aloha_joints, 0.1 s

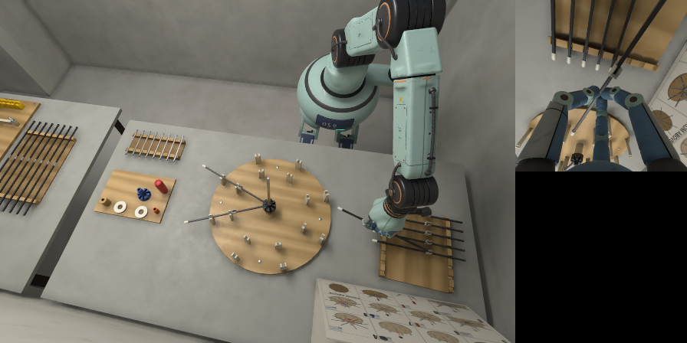R joints -15 28 95 -4 47 36, 486 132 98, 1 0 -100, 95 -32 1, 1, tips 0 -11 147, 5 4 146, -6 5 145. Torso joints 203. Base. Camera 795 -116 929, -46 -14 -88, -19 98 -5
[-0.257, 0.488, 1.662, -0.063, 0.812, 0.623, 0.01, 0.000, -0.011, 0.147, 0.005, 0.004, 0.146, -0.006, 0.005, 0.145, 0.203, 0.000, 0.000, 0.000]

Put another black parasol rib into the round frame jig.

[-0.161, 0.405, 1.795, -0.046, 0.761, 0.637, 0.05, 0.000, 0.006, 0.137, -0.013, -0.007, 0.132, 0.012, -0.007, 0.132, 0.203, 0.000, 0.000, 0.000]
